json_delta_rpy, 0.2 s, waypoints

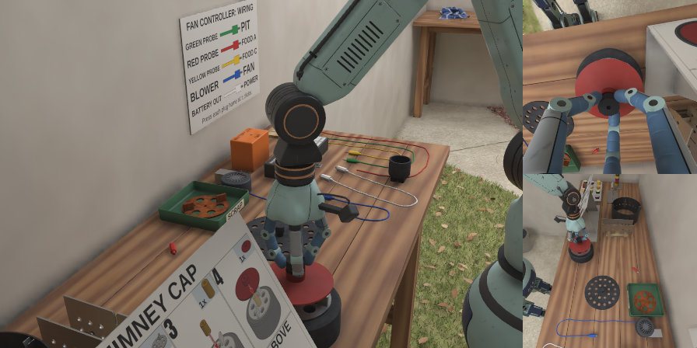R 317 218 132, 0 0 -100, 58 82 0, 25, tips 0 -21 146, 18 5 146, -13 16 146. Base. Camera 12 854 618, 45 -79 -42, -88 -48 -4

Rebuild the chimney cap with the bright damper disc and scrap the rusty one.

{"arm": {"position": {"x": -0.6, "y": -0.6, "z": 1.0}, "rotation": {"roll": 0.1, "pitch": 0.0, "yaw": -1.2}, "grip": 0.18, "thumb": {"thumb_x": 0.0, "thumb_y": -2.1, "thumb_z": 0.1}, "index": {"index_x": 1.0, "index_y": 1.0, "index_z": -0.3}, "middle": {"middle_x": -2.2, "middle_y": 0.9, "middle_z": 0.2}}, "base": {"forward": 0.1, "left": -0.3, "turn_left": 0.0}}
